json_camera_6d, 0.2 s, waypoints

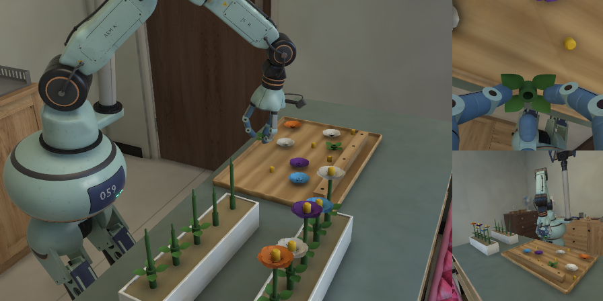R 99 -45 1378, -16 86 48, -57 31 -76, 32, tips 0 -26 146, 22 14 146, -18 11 145. Base. Camera 699, -3 -88 -46
{"arm": {"position": [0.099, -0.045, 1.378], "rotation": [0.807, 0.396, -0.438, -0.567, 0.314, -0.761], "gripper": 0.032, "thumb": [0.000, -0.026, 0.146], "index": [0.022, 0.014, 0.146], "middle": [-0.018, 0.011, 0.145]}, "base": [0.000, 0.000, 0.000]}

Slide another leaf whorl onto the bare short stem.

{"arm": {"position": [0.085, -0.058, 1.330], "rotation": [0.776, 0.416, -0.474, -0.609, 0.301, -0.733], "gripper": 0.029, "thumb": [0.000, -0.024, 0.145], "index": [0.020, 0.011, 0.145], "middle": [-0.019, 0.011, 0.144]}, "base": [0.000, 0.000, 0.000]}
